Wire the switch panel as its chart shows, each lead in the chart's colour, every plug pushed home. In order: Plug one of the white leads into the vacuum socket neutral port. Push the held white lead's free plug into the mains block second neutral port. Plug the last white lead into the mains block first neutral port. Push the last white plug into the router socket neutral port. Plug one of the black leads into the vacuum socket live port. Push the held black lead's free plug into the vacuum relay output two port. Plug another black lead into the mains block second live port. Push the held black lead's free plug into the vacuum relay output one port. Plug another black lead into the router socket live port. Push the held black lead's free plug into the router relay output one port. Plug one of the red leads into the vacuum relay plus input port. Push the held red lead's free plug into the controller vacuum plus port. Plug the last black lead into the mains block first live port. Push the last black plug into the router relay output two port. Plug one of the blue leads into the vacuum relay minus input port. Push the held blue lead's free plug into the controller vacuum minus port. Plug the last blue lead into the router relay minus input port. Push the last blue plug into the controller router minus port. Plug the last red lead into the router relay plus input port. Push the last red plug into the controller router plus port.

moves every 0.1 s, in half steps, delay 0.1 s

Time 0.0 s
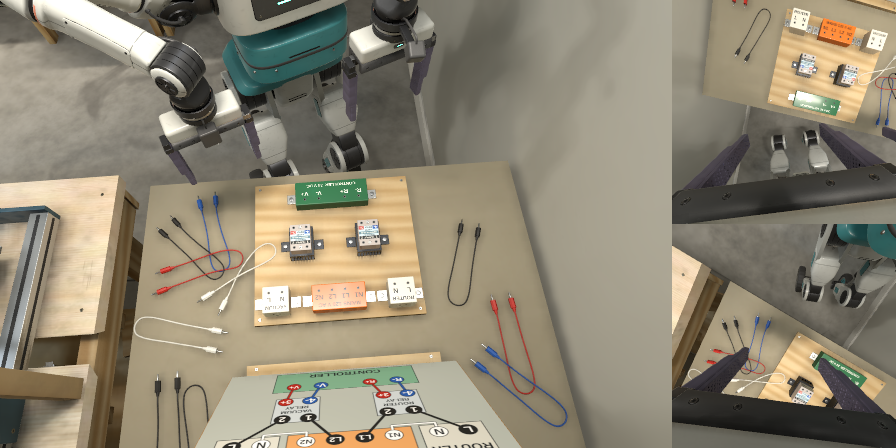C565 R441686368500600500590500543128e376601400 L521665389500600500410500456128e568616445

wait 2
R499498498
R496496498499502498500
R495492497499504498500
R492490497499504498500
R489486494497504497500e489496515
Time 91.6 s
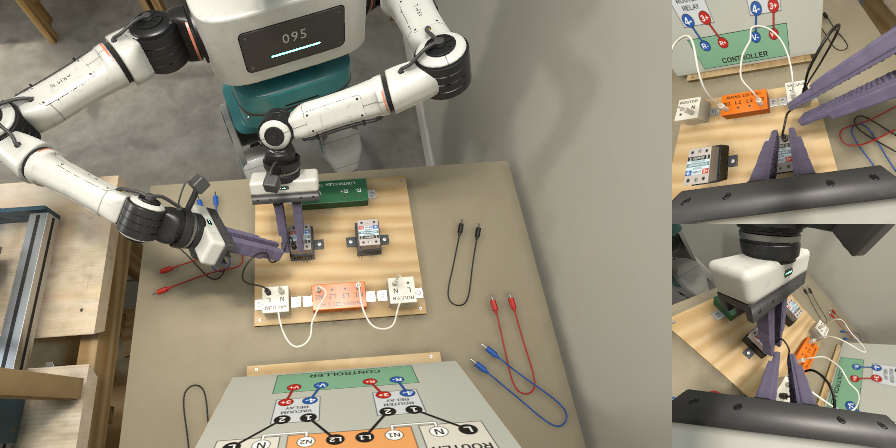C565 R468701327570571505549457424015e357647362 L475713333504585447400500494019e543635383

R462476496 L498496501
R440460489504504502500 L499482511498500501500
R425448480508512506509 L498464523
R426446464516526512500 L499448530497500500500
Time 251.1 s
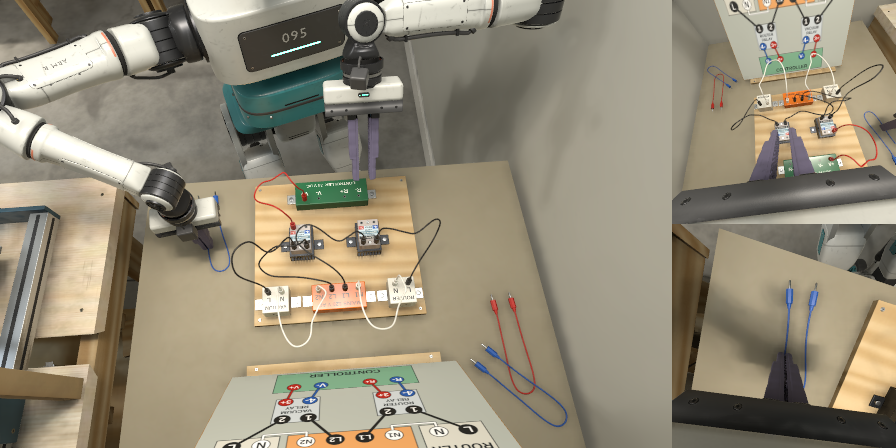C565 R422732343500600500598500521002e358632364 L511674354504585447400500493019e581623409

R498482501500502500500 L458502513
R498468504500504500500 L438502520499500498500
R498458507500506500500 L427504523497500500540
R498446510500510500500 L426506524497500500540
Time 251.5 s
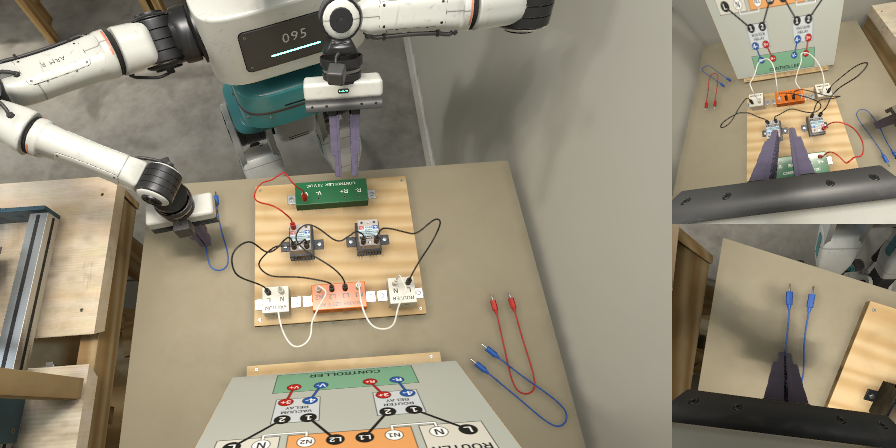C565 R421725344500600500598500519002e355631367 L499675357504584446400500493019e571620401

R496434514500514500500 L427504523500500500540
R494420518500516500500 L439502518500500500540
R494408524500520500500 L456504514500500500540
R494394524500524500500 L478502508498500501528
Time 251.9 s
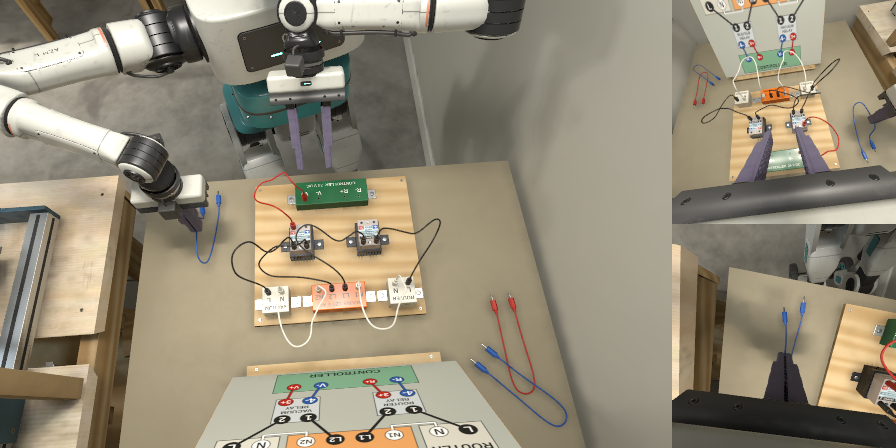C565 R421711347500600499600500509002e351631372 L487676361505584446400500492053e560617396

R495384525500528500500 L493500504
R500374524500532500500e499470517 L500500500500502500500
R503368521499536498500
R507366515495538497500
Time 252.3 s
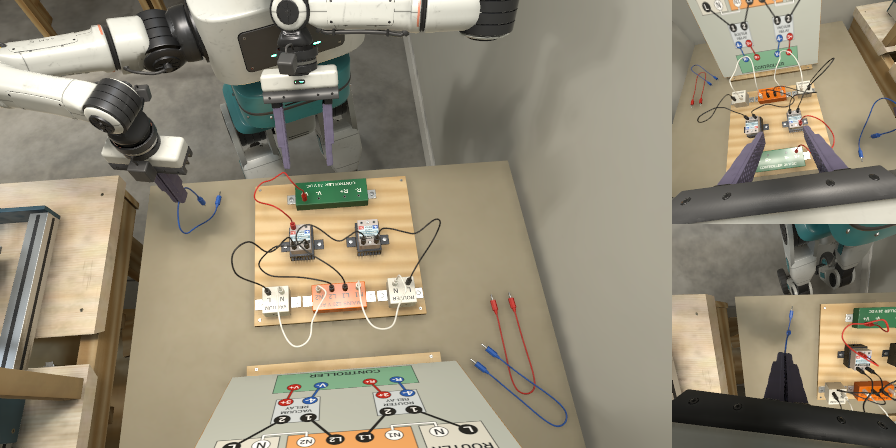C565 R420681352501600497598498483002e349626379 L485676362504584446400500493070e557616394

R514366509493540495500
R523368502491542492500
R533370495491544489500
R545376490491544484500e537428521
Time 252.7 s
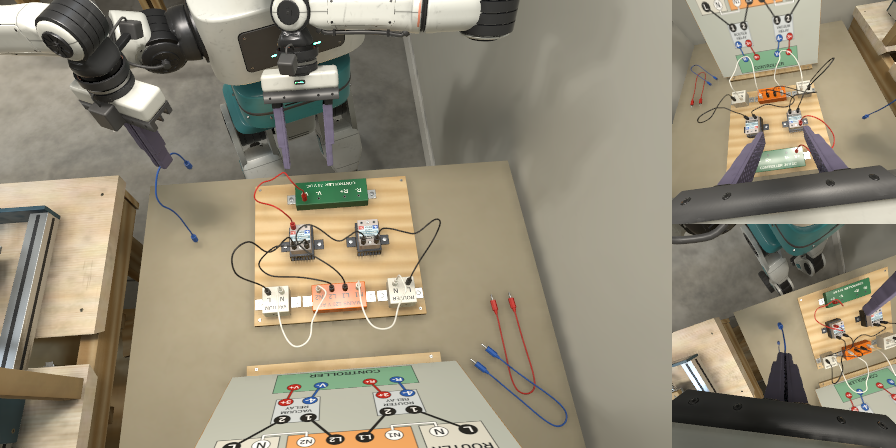C565 R424652353505599489588491453002e354610385 L485676362504584446400500493070e557616395

R555386484493544480500
R565400481496542474500
R575410480501540470500
R586422481505540466500
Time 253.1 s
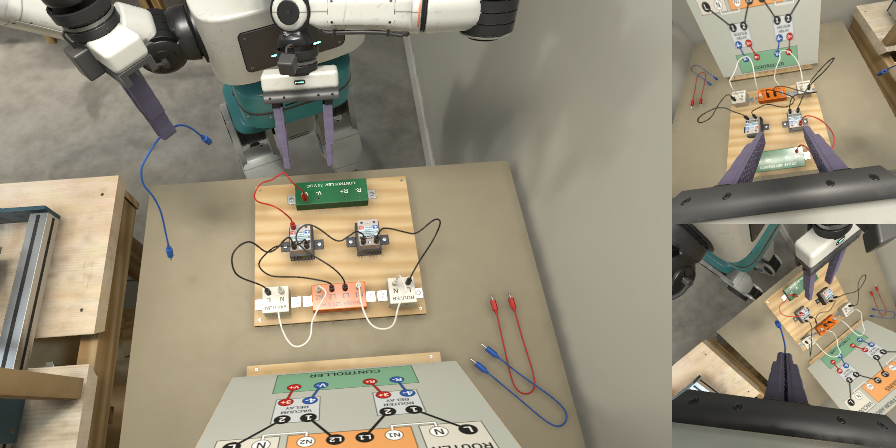C565 R438629350518597484566476429002e364596388 L485676362504584446400500493070e557616394

R592432481511538464500
R598444484517536462500
R602454486521534460500
R598466491524530461500
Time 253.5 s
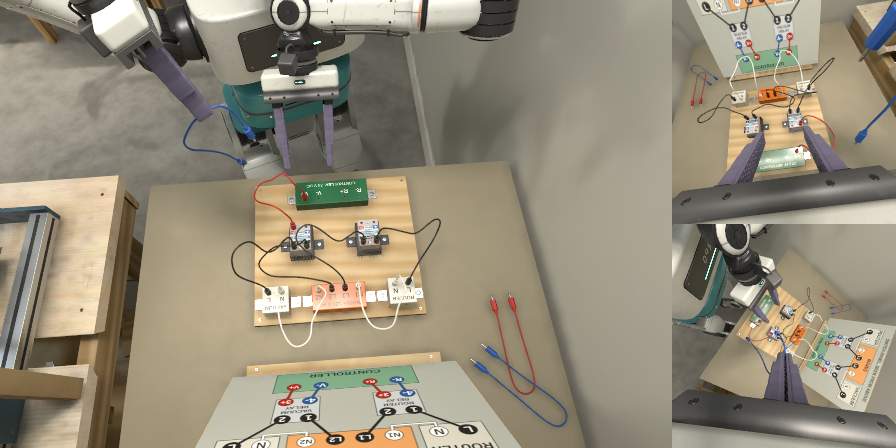C565 R459617347539591488536473411002e374589387 L485676362504584446400500493070e557616394

R591476495525524462500
R581482499527520466500
R572488501526516469500e509508474
R562492502523512475500
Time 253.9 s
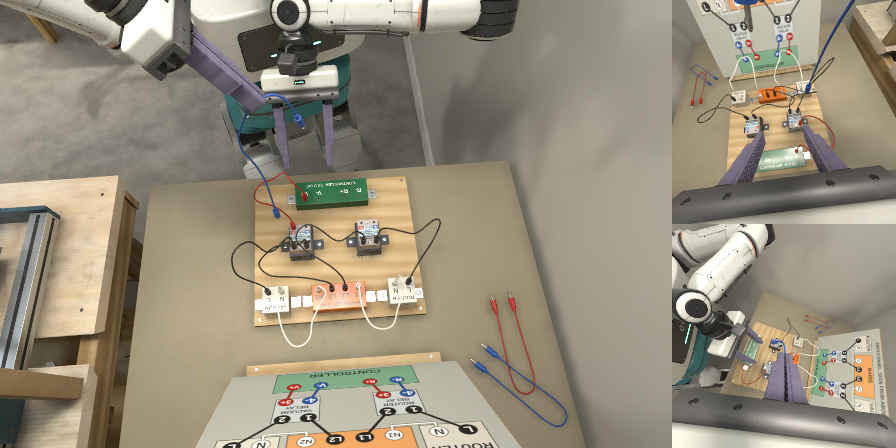C565 R476612347557582496517484403002e378588384 L485676362504584446400500493070e557616394

R552494502521510479500
R542494503517508483500
R531498502512506487500
R520498501509504492500
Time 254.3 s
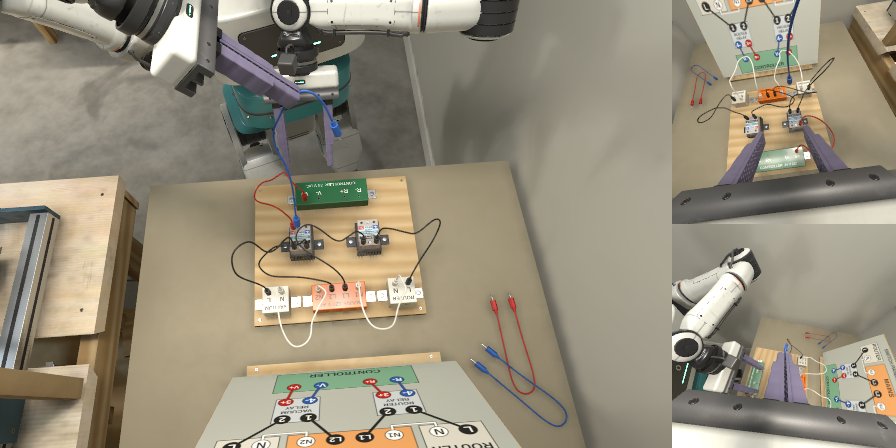C565 R487611348569573503508497400002e380589380 L485676362504584446400500493070e557616395

R513498499506502495500
hold
hold
hold
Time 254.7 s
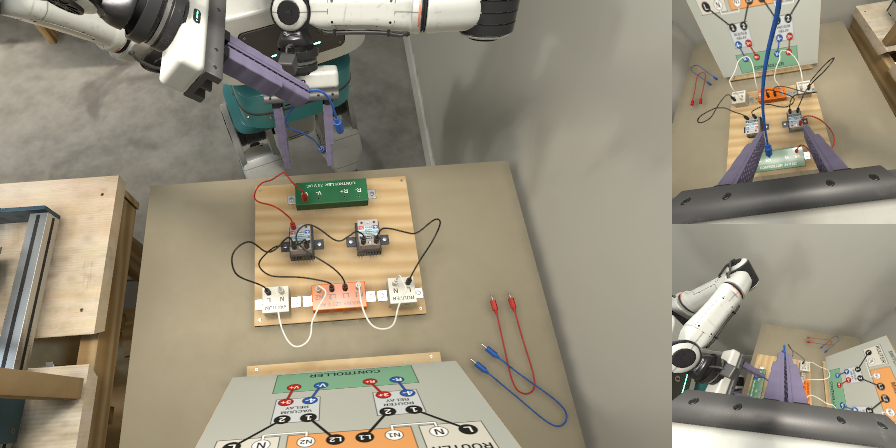C565 R489611347570571505507500400002e380589379 L485676362504584446400500493070e557616395

hold
hold
hold
hold
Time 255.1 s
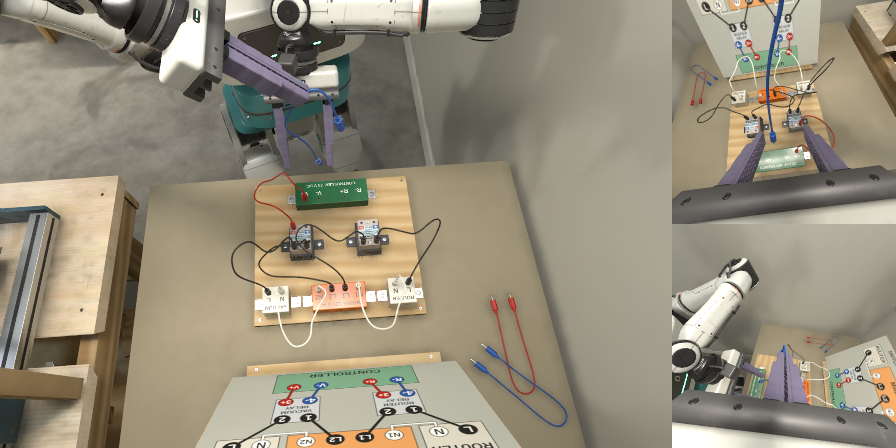C565 R489611347570571505507500400002e380589379 L485676362504584446400500493070e557616395

hold
hold
hold
hold
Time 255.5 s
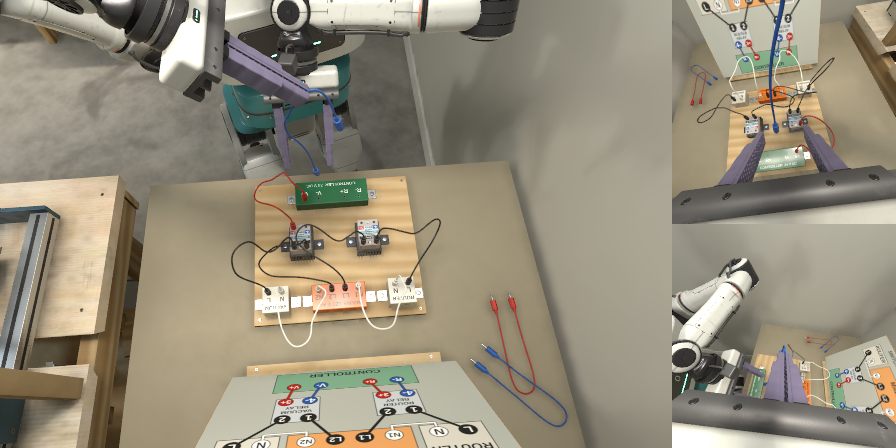C565 R489611347570571505507500400002e380589379 L485676362504584446400500493070e557616395

hold
hold
hold
hold
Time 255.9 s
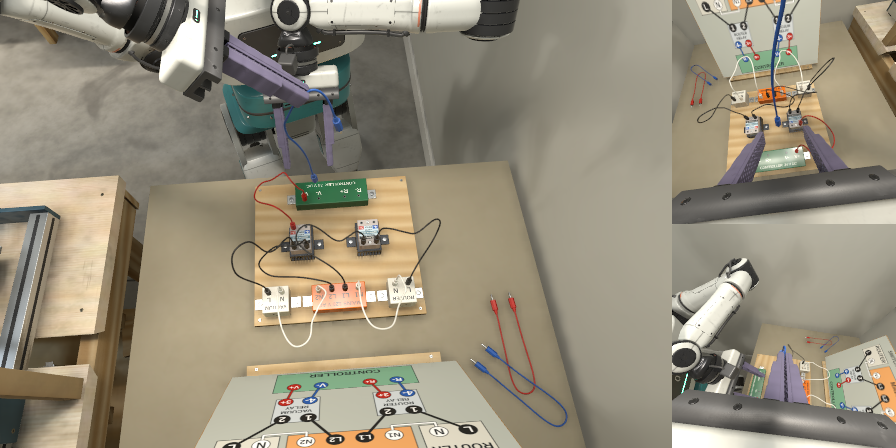C565 R489611347570571505507499400002e380589379 L485676362504584446400500493070e557616395

hold
hold
hold
hold
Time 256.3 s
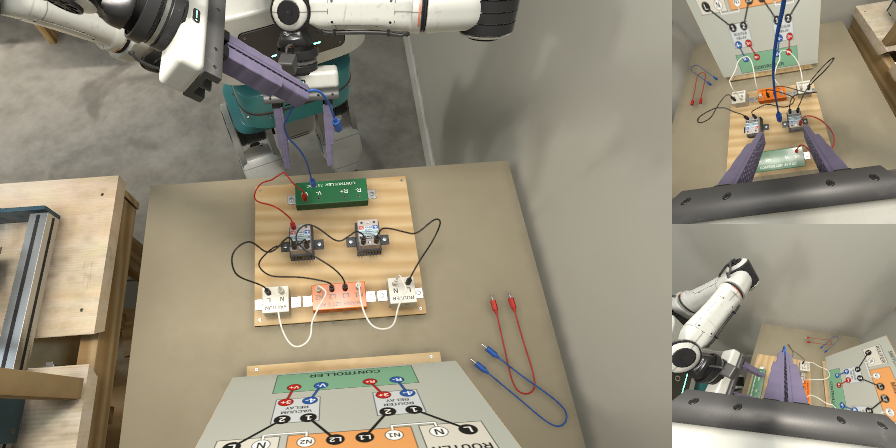C565 R489611347570571505507500400002e380589379 L485676362504584446400500493070e557616395

hold
hold
hold
hold
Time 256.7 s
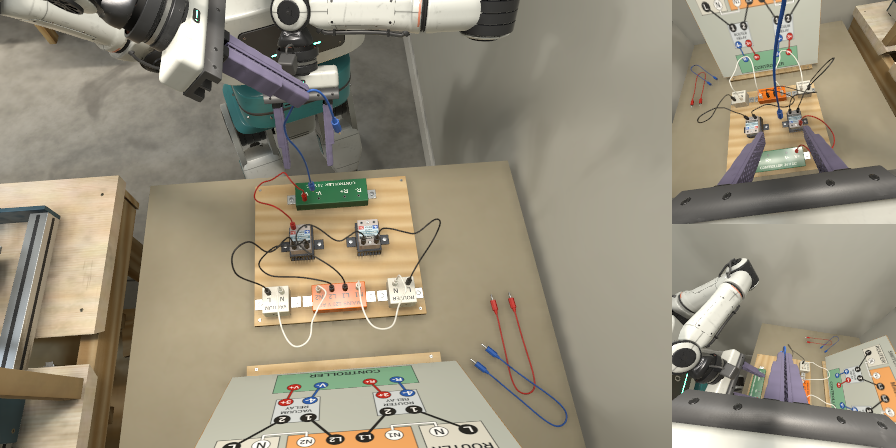C565 R489611347570571505507500400002e380589379 L485676362504584446400500493070e557616395

hold
hold
hold
hold
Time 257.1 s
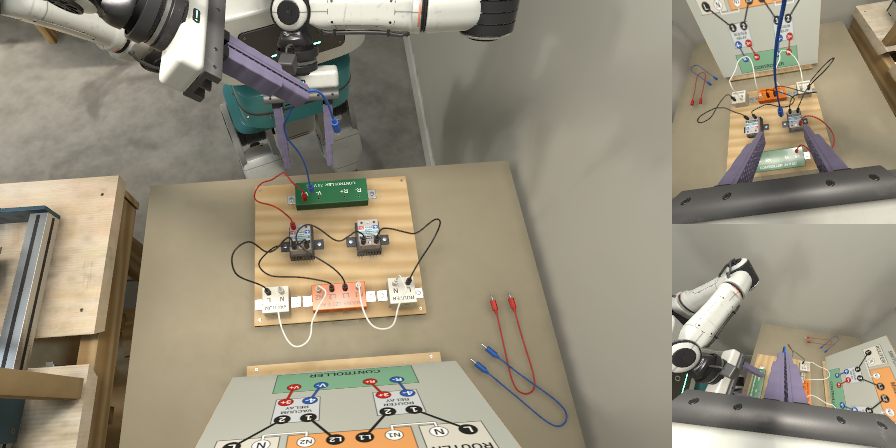C565 R489611347570571505507500400002e380589379 L485676362504584446400500493070e557616395

hold
hold
hold
hold
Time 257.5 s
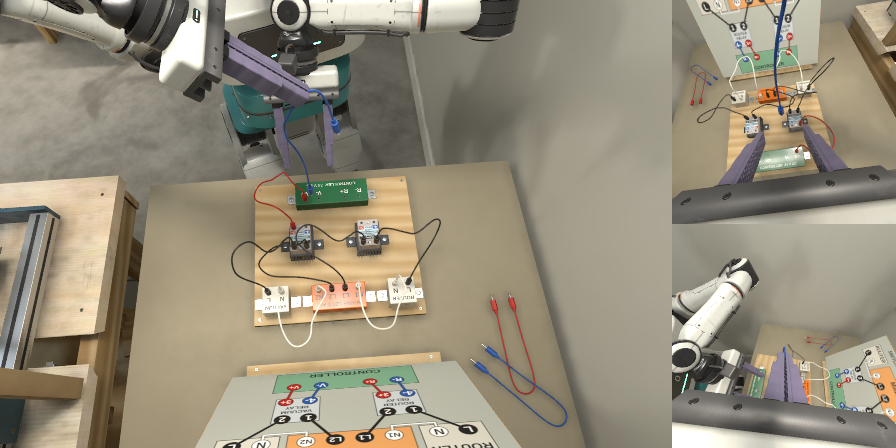C565 R489611347570571505507500400002e380589379 L485676362504584446400500493070e557616395

hold
hold
hold
hold
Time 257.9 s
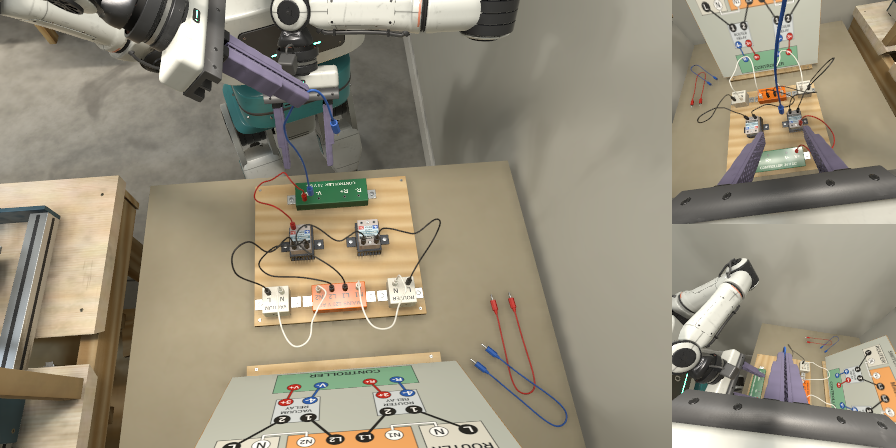C565 R489611347570571505507500400002e380589379 L485676362504584446400500493070e557616395

hold
L501502480503500500470
L502506459504500502464
L502508451
L502506453503500500500
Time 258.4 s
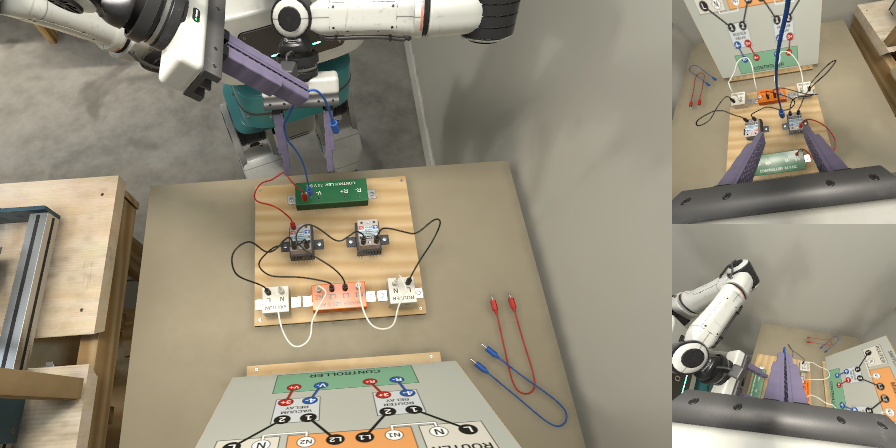C565 R489611348570571505507499400002e380589379 L485676357504585447400500493070e558618394

L502504459
L501504465
L502504477
hold
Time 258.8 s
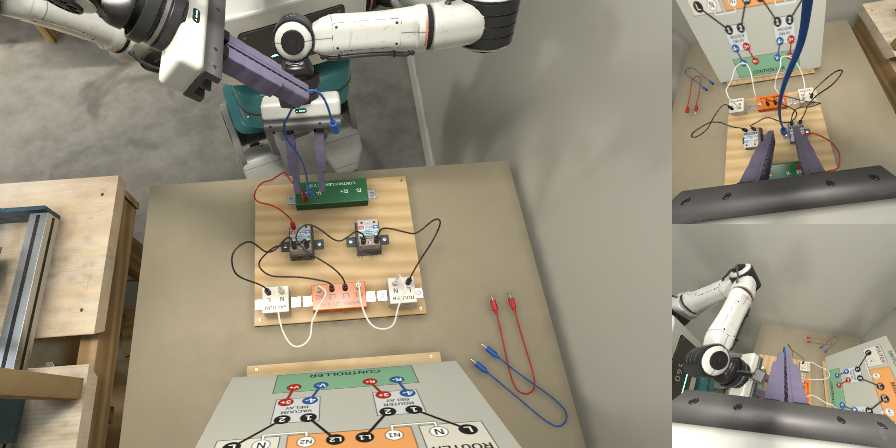C565 R489611347570571505507499400002e380589379 L486678348504586449400500493034e558620393

hold
L500500503500500500466
L500500500
hold
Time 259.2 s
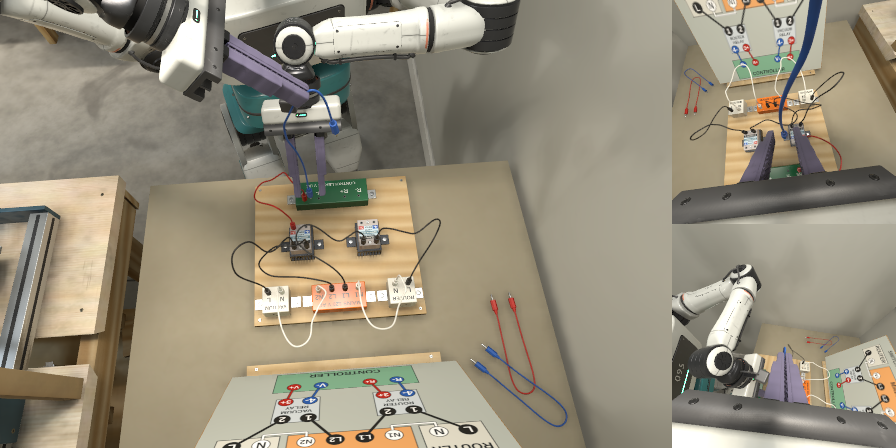C565 R489611348570571505507499400002e380589379 L486678347504586449400500493034e558621393

hold
hold
hold
hold
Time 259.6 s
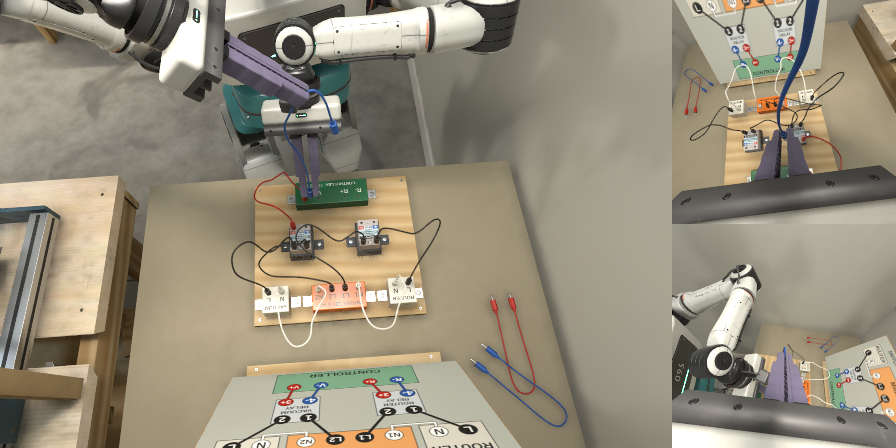C565 R489611347570571505507500400002e380589379 L486678347504586448400500493011e558621393

hold
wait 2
R492532499 L489516499497500500500
R485568497 L479536497494500500500
R479594494 L475558495
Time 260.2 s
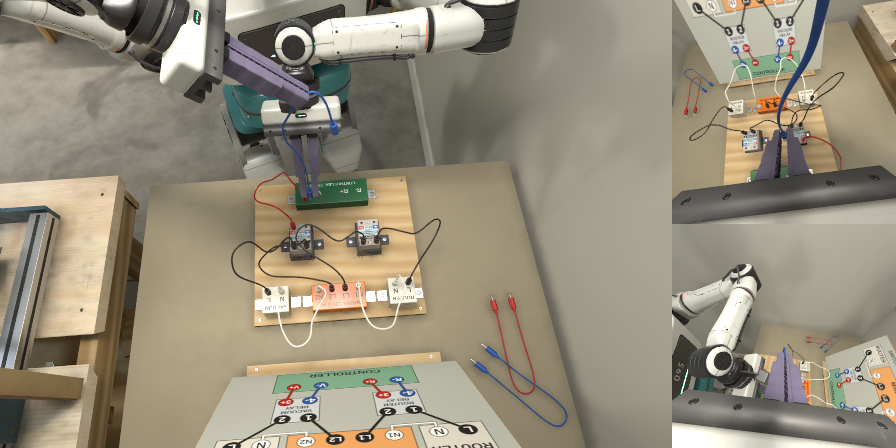C565 R488613348570571505507499400002e379590379 L485679347504585448400500493010e557621392

R482606494 L479572494497500500500
R490606498 L487580498
R496594501 L497580500
R498574501 L500568500
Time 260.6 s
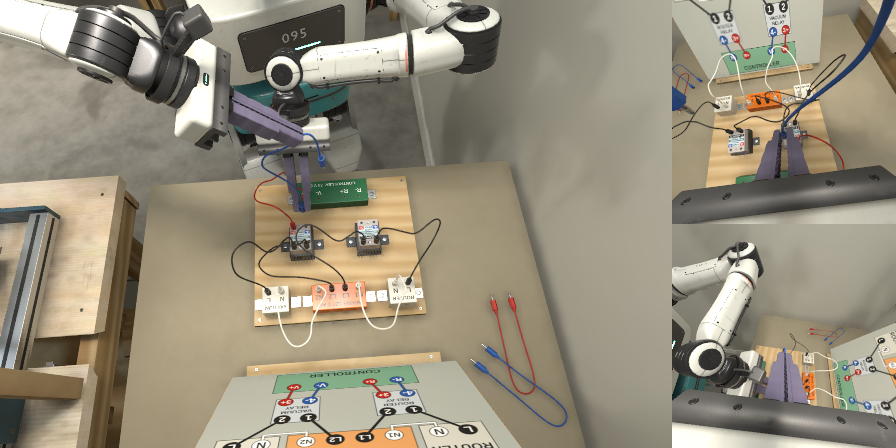C565 R485635347571571505507500400002e370597377 L481694346504584446400500493010e552627388

R500554500503500500500 L500552500
R500538500 L498538501
R500528500500500500500 L500528500
R501514502 L500514500
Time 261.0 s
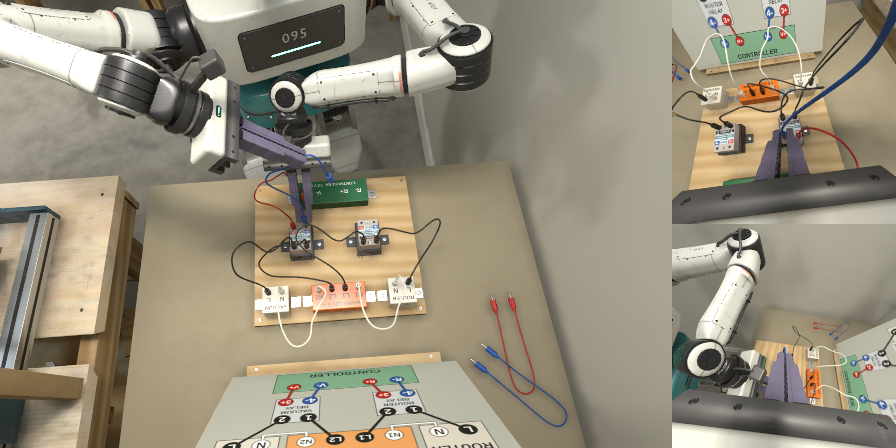C565 R485649347571571506507501400002e368601374 L481707346504584446400500493010e551634386

R500504500
hold
hold
L500500500
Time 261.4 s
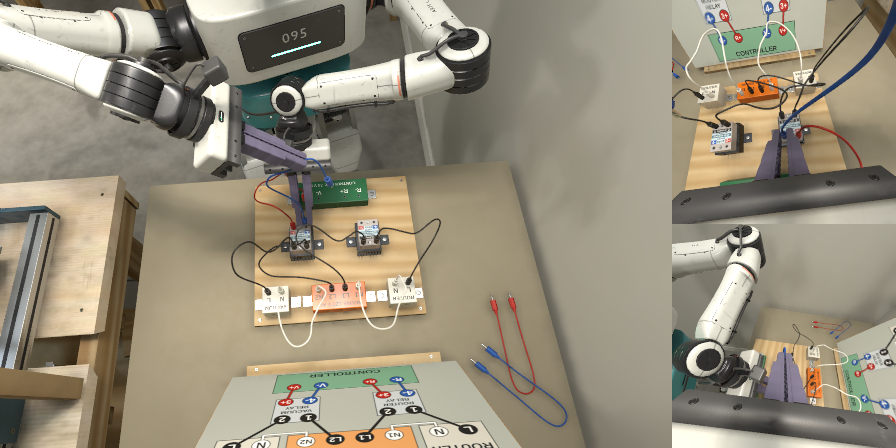C565 R485650347571571505507500400002e368601374 L481708346504584446400500493010e551635386

hold
hold
hold
hold
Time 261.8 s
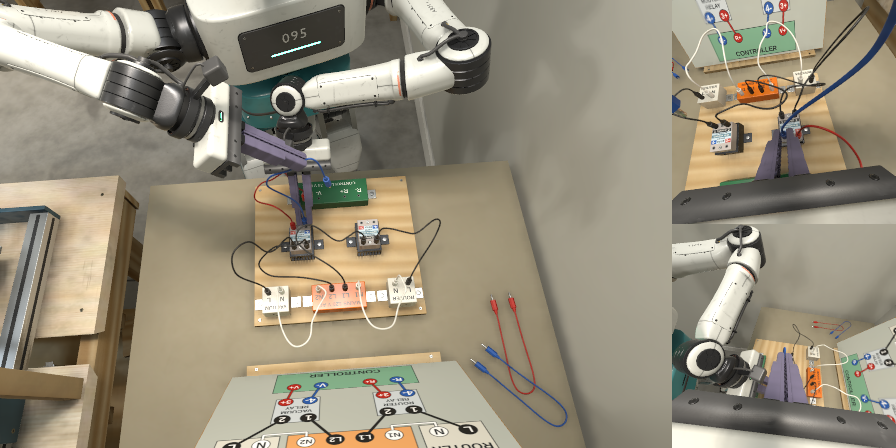C565 R485650347571571505507500400002e368601374 L481708346504584446400500493010e551635386

L500504500
L503508500
L503510500502500499500
L500510500
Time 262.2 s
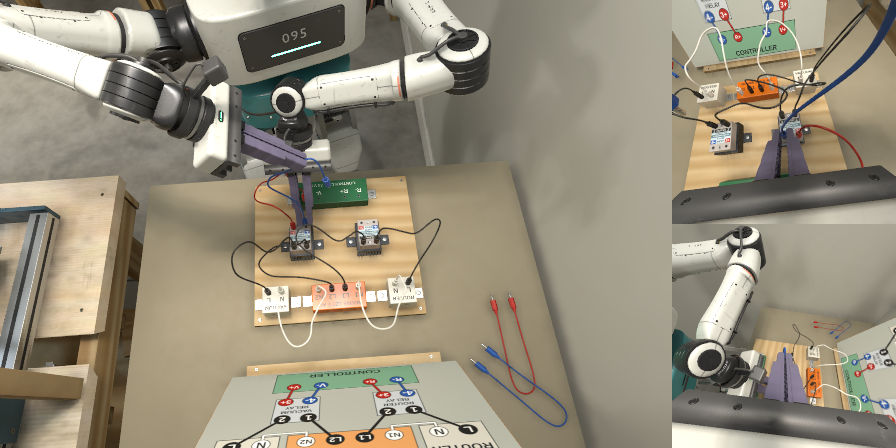C565 R485650347571571505507500400002e368601374 L481709346504584446400500493010e551635385

L498512501
L500512500
L500514500
L500516500
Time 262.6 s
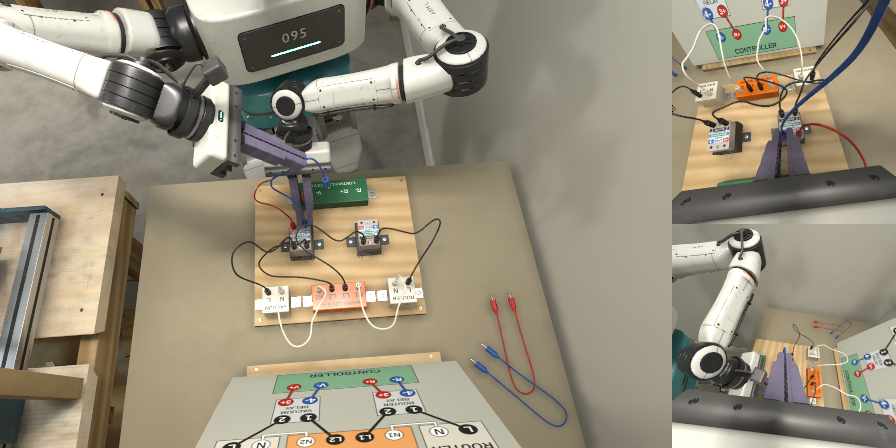C565 R485650347571571505507500400002e368601374 L481711346504584446400501493010e551636385

L500516500
L501520502
L501522502503500500500
L502526499
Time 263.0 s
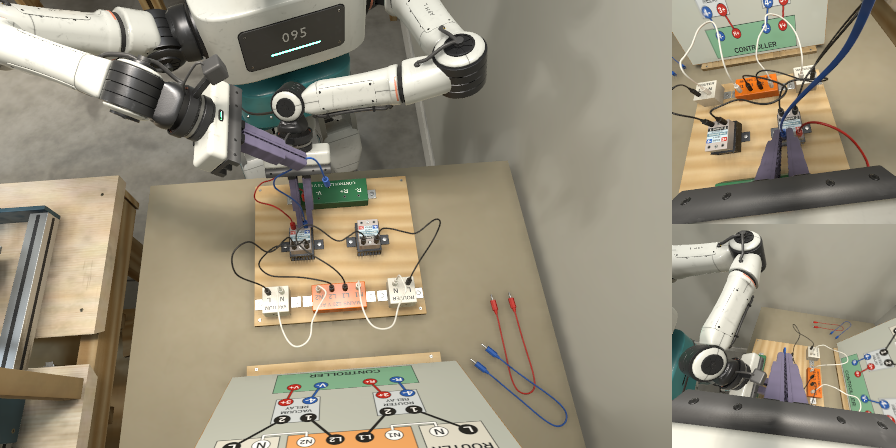C565 R485650347571571505507500400002e368601374 L481712346505583445400501493010e550637385

L500520500
hold
hold
L502502499503500500500
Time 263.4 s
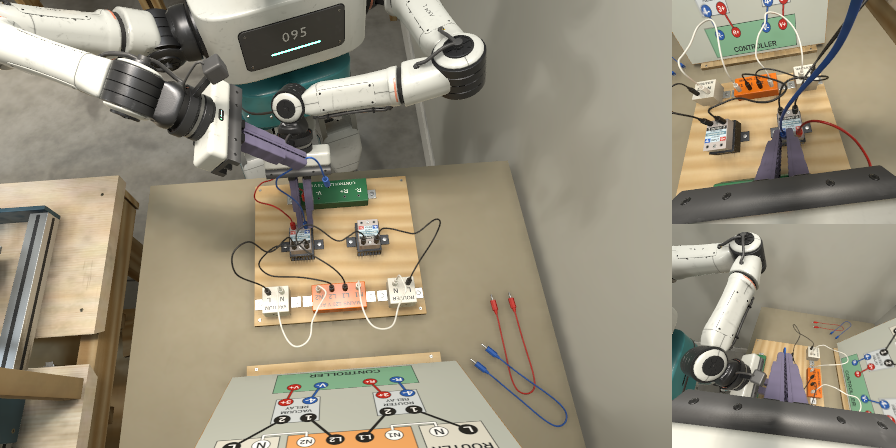C565 R485650347571571505507500400002e368601374 L481713346505583445400501492010e550638385

hold
hold
hold
hold
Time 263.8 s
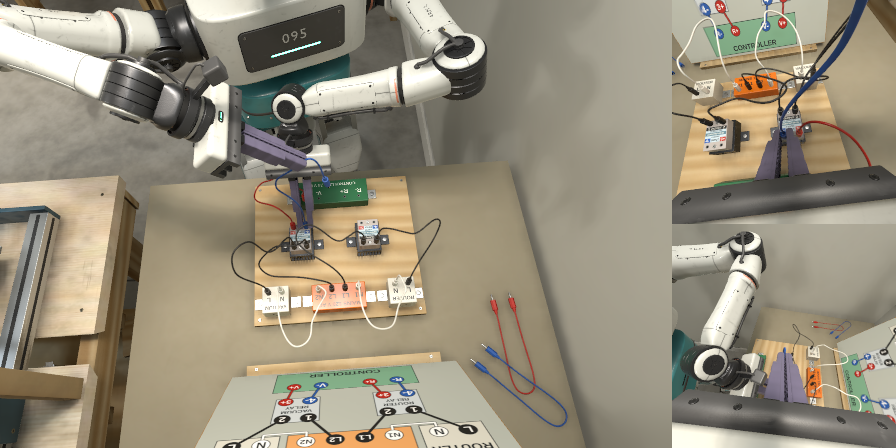C565 R485650347571571505507500400002e368601374 L481713346504584446400500493010e550637385

hold
L500500500500500500510
L500498500500500500509
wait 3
L501496502
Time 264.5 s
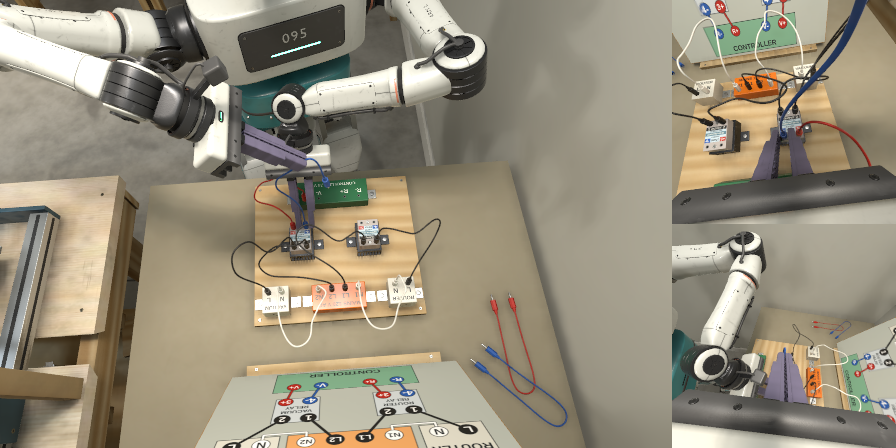C565 R485650347571571505507500400002e368601374 L481713346504584446400500493019e550637385

L501482513
R500502500 L500466524
R496508501 L501450531501500502500
R493514501 L503440537504500502500
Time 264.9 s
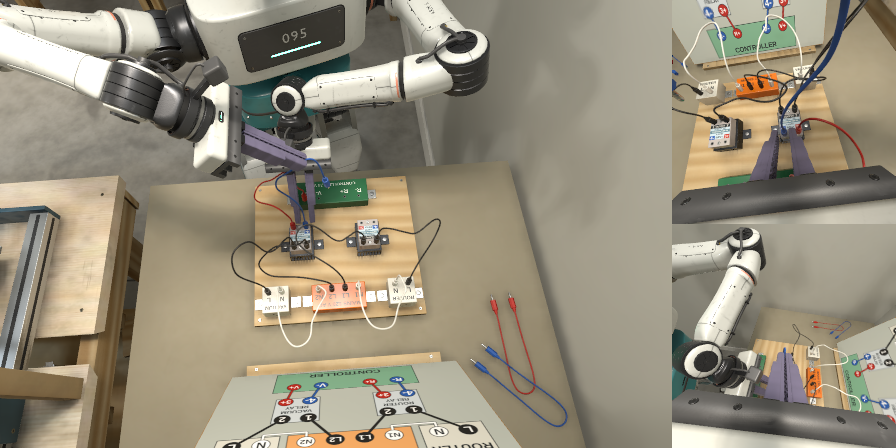C565 R485650347571571505507500400002e368601374 L481709349504584446400500493019e551635385

R489522499 L507424544508500501500
R487526498 L513410549513498499540
R487526498 L520404544507498499540
R489524499 L523410533500500500540
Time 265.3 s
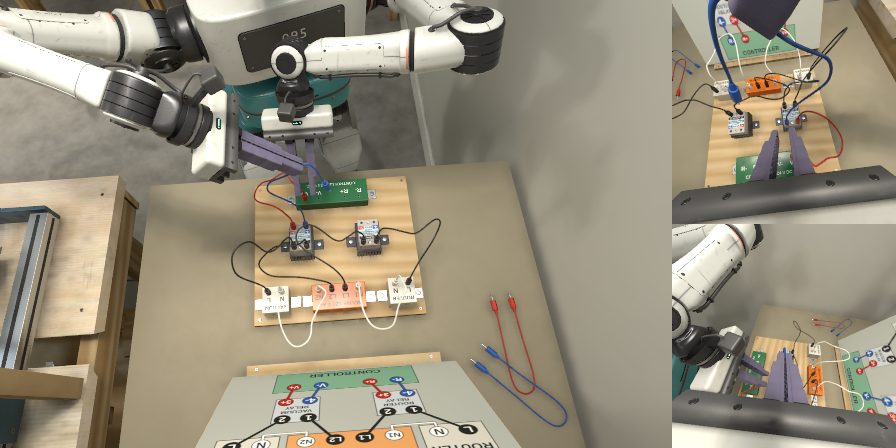C565 R482655347571571505507500400002e366604374 L483690359504587451400500492019e556623391

R490520501 L523428517493500498540
R493516501 L520450501487500498531
L511474498
R499502498
